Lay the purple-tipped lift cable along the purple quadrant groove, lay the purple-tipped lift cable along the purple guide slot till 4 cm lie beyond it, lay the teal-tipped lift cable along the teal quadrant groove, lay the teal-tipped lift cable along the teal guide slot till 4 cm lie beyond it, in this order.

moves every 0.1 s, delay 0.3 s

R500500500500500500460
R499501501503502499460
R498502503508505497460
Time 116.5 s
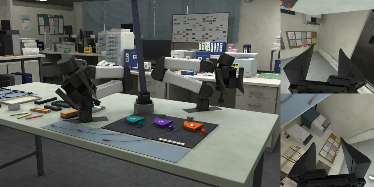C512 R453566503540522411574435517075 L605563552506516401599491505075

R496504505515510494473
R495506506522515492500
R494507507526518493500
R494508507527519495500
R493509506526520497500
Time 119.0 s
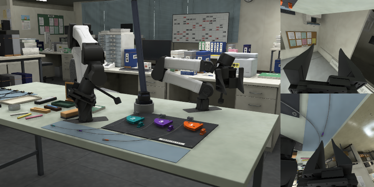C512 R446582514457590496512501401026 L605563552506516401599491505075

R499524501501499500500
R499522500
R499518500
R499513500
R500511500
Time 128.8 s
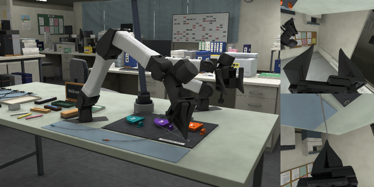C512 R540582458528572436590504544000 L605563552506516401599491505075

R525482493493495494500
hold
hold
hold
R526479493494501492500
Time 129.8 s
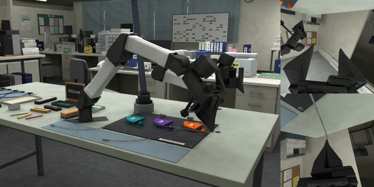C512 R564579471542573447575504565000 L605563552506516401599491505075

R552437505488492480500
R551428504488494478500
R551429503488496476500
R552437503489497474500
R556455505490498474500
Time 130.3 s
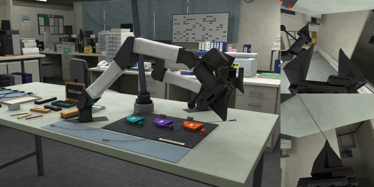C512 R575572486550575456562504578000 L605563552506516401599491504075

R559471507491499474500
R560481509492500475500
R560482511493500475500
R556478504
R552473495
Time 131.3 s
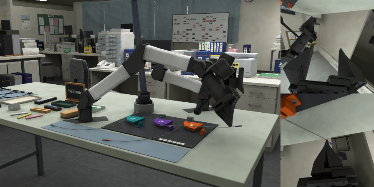C512 R584588497551575458559505581000 L605563552506516401599491504075

R532470453494500479500
R538467460491501476500
R544465466
R546464471
hold
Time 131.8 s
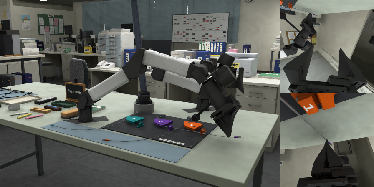C512 R578594486546580462559505581000 L605563552506516401599491504075

R542461472
hold
hold
hold
R513476473495501488500
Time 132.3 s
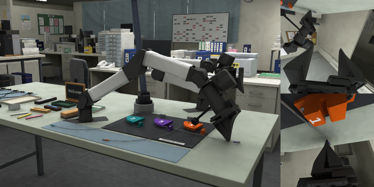C512 R579595486547580462559504581000 L605563552506516401599491505075

R488489475500501499540
R485492478501501501540
R494492487499501499540
R502492494498500497522
R502495497499500498500
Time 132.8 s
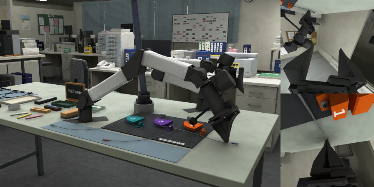C512 R574595481544583465559504581023 L605563552506516401599491505075

hold
hold
hold
hold
hold
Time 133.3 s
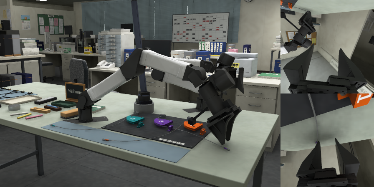C512 R574594480545581463559504581045 L605563552506516401599491505075

hold
hold
hold
hold
hold
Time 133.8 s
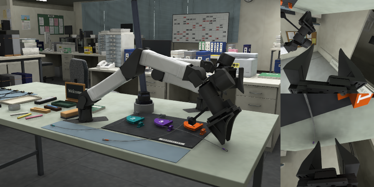C512 R574594480545581463559504581045 L605563552506516401599491505075

hold
hold
hold
hold
hold
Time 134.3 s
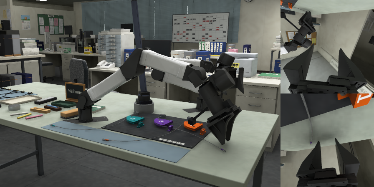C512 R574594480545581463559504581045 L605563552506516401599491505075

hold
hold
hold
hold
hold
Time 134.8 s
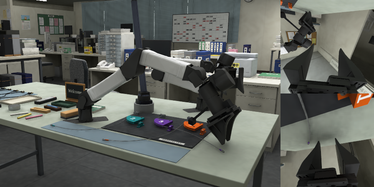C512 R574594480545581463559504581045 L605563552506516401599491505075

hold
hold
hold
hold
R492487502
R481476505499502499500
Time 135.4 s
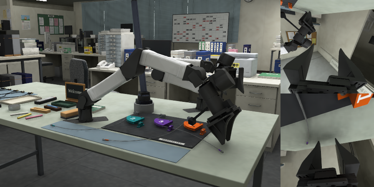C512 R574594480545581463559504581045 L605563552506516401599491505075

R463468508498510498500
R448468509496519496477
R433474511496526497500
R427483512496528499500
R425487512496529500500
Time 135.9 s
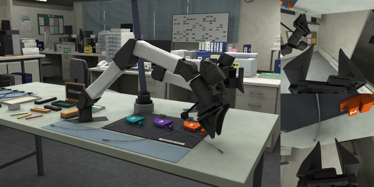C512 R561583482543578455569503572032 L605563552506516401599491504075

R424488512497529500500
R425489512497529500500
R425490512497529500500
R424493513498530501500
R425496515499531501500
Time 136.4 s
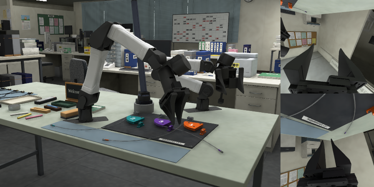C512 R522576488514573433596505526022 L605563552506516401599491505075

R424498517499532501500
R424499518500533501500
R426501518501534501500
R425503519501535501500
R425504521502536501500
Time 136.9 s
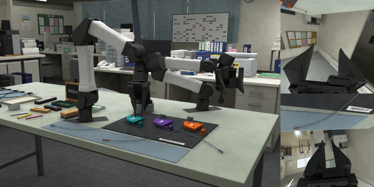C512 R490574495481572433598505479022 L605563552506516401599491505075

R428504523502537500500
R431506524502539499500
R433508526503540498500
R437511527503540497500
R442512529502540496500
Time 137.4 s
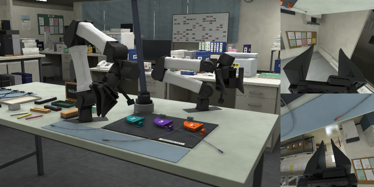C512 R451576506443573463560507420022 L605563552506516401599491505075

R448513532502539496500
R452514534502538496500
R461514533501534496500
R470513531500529496500
R481511525500521496500
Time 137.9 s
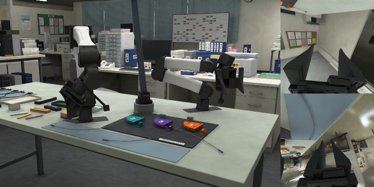C512 R426582519436577503503507400022 L605563552506516401599491505075

R488509520500515496500
R494506511500508497500
hold
hold
hold
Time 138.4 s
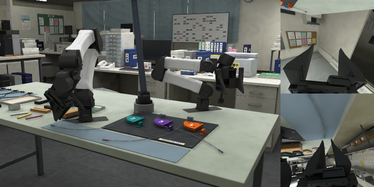C512 R416586530446580524467507406022 L605563552506516401599491505075

R502508501501501499500
R502515501500504499500
R501518501
R501516500
R501514500
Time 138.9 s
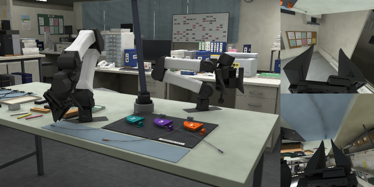C512 R417590530447581526465507407022 L605563552506516401599491505075

R501511500
R500509500
R501511500500501499478
hold
hold
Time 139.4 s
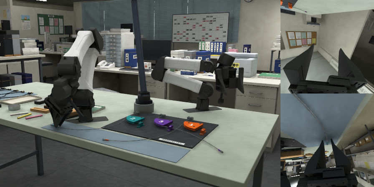C512 R417593530447580527465508407021 L605563552506516401599491505075

hold
R500509496
R500503496
R499496496
R499489496499501501500
R499484494
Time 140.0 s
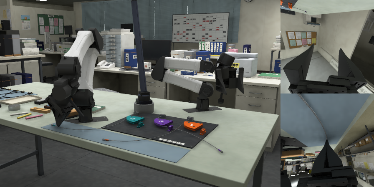C512 R417593531447580527465509407000 L605563552506516401599491505075

R499488495498501502500
hold
hold
hold
R500498491500493501500
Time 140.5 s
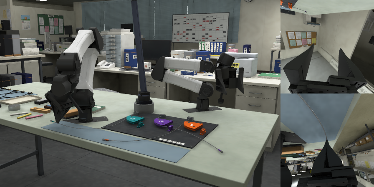C512 R417589530446580527464508407000 L605563552506516401599491505075

R502498481500485502500
R503499469500477502500
R503500460500471502500
R504500455499468502500
R506499454498468502500
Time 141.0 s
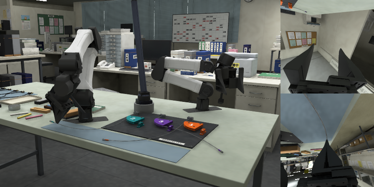C512 R417589522440579515486508401000 L605563552506516401599491505075

R508498453497468503500
R509497451495468504500
R513496451494468504500
R517496453494469503500
R524497457495469503500
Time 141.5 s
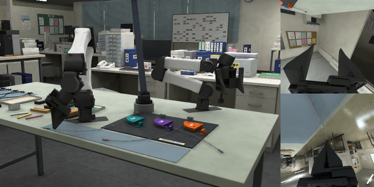C512 R420588501438576481536506407000 L605563552506516401599491505075

R528497459494469504500
R535493457492471503500
R542491456491474503500
R548490456492478502500
R551490458493482500500
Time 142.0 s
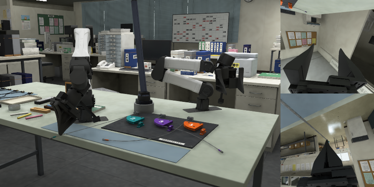C512 R435589482459573445583505444000 L605563552506516401599491505075

R554488461493483499500
R555486465493483499500
R558485469493483499500
R560485473493483498500
R562484476493483498500
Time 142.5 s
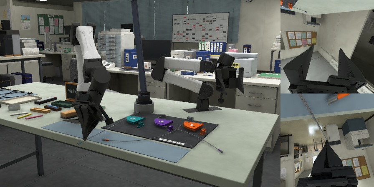C512 R458588470478572434596505473000 L605563552506516401599491505075

R564482480493482497500
R564482485493481497500
R564481490493481497500
R563480494493481496500
R564479497494481496500
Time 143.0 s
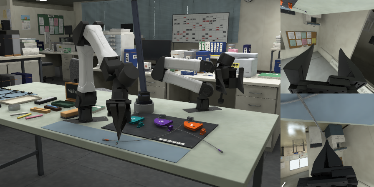C512 R488585465502572430600504506000 L605563552506516401599491504075

R565480503494480496500
R563480507493480495500
R554481506493483494500
R542482503494488495500
R528484497495494495500
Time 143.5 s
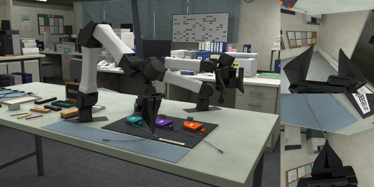C512 R515581471527572435591503541000 L605563552506516401599491504075

hold
hold
R511486487494501494500
hold
hold
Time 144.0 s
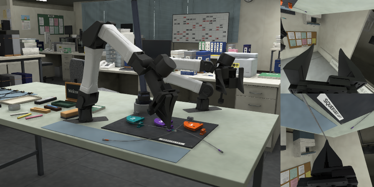C512 R524580475534572439586503552000 L605563552506516401599491504075

R525484494493495493500
R539482501493490492500
R549477505492488491500
R554470507491488489500
R556460509491489487500
R556449509490491485500
R555438509489493481500
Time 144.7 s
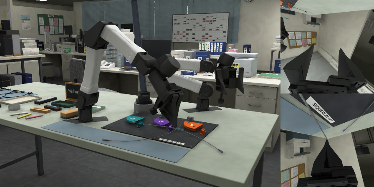C512 R535581483544572446575503566000 L605563552506516401599491505075

R554432507489496478500
R552433506489498477500
R552438505489500477500
R556454506491500476500
R560470509
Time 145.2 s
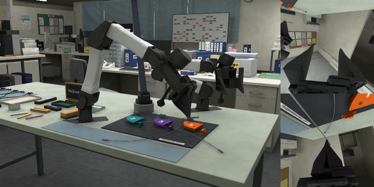C512 R545574497550573454566503575000 L605563552506516401599491505075

R562481512493501476500
R560484512494501476500
R557482505495501475500
R553478495
R547473483
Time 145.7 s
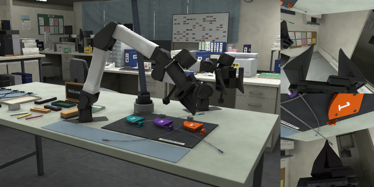C512 R553579509550574454565504576000 L605563552506516401599491505075

R542470473494500475500
R537469463494500477500
R533469455495501479500
R532470453495501480500
R532472454
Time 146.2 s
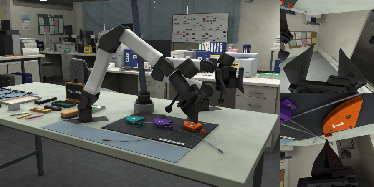C512 R553588507549574454565504576000 L605563552506516401599491505075

R537472462
R542471469
R545466473
hold
hold
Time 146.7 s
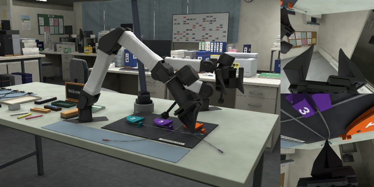C512 R548594497546579458565503576000 L605563552506516401599491505075

R514479476495501490500
R488494479501500501540
R484497481501501503540
R491498486500502502540
R498499492499502501523
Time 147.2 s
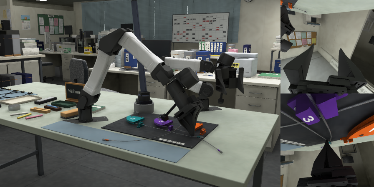C512 R547595496545580460564502577000 L605563552506516401599491505075

hold
hold
R498500498500500501500
R497493498
R496483498500499501500
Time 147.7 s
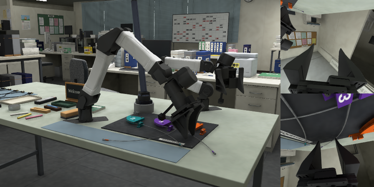C512 R544594492543581460565502576045 L605563552506516401599491504075

R493468500500496500500
R490456503499492499500
R486452508499490499500
R483456513499491499500
R481465515500492500500
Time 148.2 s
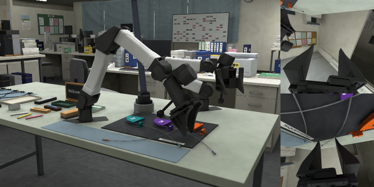C512 R541584492544582463560503580045 L605563552506516401599491504075

R480473514500493500500
R482482513501494501500
R485489510501496501500
R491494506
R495498503
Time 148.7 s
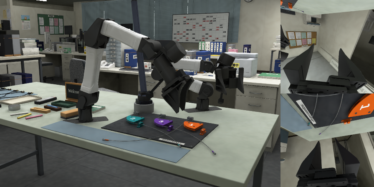C512 R533568498550581468549503587045 L605563552506516401599491505075

hold
hold
hold
hold
hold
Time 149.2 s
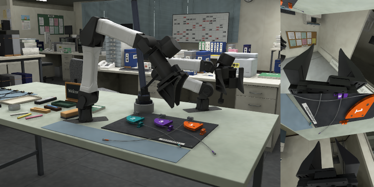C512 R531567499550581469548503587045 L605563552506516401599491505075

hold
hold
hold
hold
hold
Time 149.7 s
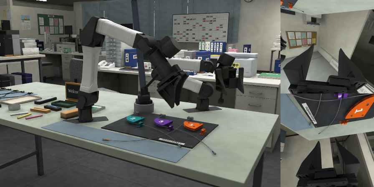C512 R531567499550581469548503587045 L605563552506516401599491505075

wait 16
R498499501500499500500
done
